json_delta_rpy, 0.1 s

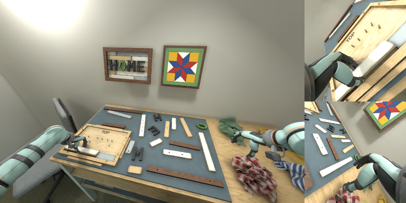R 398 -377 218, 0 -1 -100, 99 17 -1, 58, tips 13 4 105, 18 75 106, 3 75 105. L 515 434 34, -21 7 -97, -95 20 22, 30, tips 13 -17 104, 18 -59 105, 3 -60 105. Base. Head 0 27. Camera 135 0 621, 84 0 -54, 0 -100 0

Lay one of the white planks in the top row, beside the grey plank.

{"left": {"grip": 0.18, "thumb": {"thumb_x": -1.0, "thumb_y": 6.9, "thumb_z": 2.0}, "index": {"index_x": 0.2, "index_y": -4.3, "index_z": 1.1}, "middle": {"middle_x": -0.3, "middle_y": -2.2, "middle_z": 0.7}}}
